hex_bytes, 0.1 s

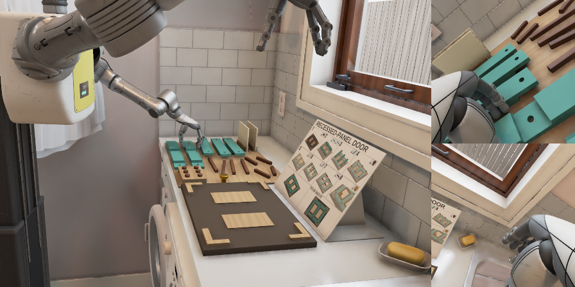R 156 32 842, 0 100 0, 100 0 -5, 104, tips 9 -10 133, 25 112 135, 7 113 135, -11 113 131. L -89 518 1720, 0 100 0, -98 0 -21, 51, tips 13 -17 134, 25 -85 135, 6 -84 135, -11 -85 131. Base. Camera 560, 1 28 96, 100 -5 0

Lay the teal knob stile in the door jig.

80080080080080080000080080080080080080080080080080080080080381782F800800800814800800800800800800800800800800800800800800800
